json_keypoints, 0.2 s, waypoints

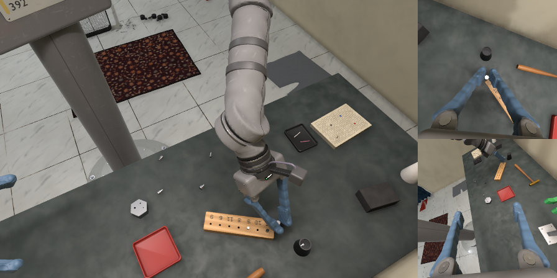R 515 -259 218, 14 77 -62, 92 -34 -21, 124. L 767 139 39, 57 -1 -82, 0 -100 1, 9. Camera 848 -91 667, -46 33 -82, 63 78 -4
{"right": {"points": [497.4, -350.9, 293.0, 448.6, -234.1, 233.3, 580.7, -283.0, 203.4]}, "left": {"points": [699.4, 139.9, 137.9, 767.5, 124.2, 39.2, 767.5, 153.2, 38.9]}}

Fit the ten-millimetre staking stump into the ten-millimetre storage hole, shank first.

{"right": {"points": [497.3, -350.9, 292.9, 448.6, -234.1, 233.2, 580.7, -283.0, 203.3]}, "left": {"points": [697.1, 137.2, 137.9, 765.1, 121.8, 39.2, 765.1, 150.2, 38.9]}}
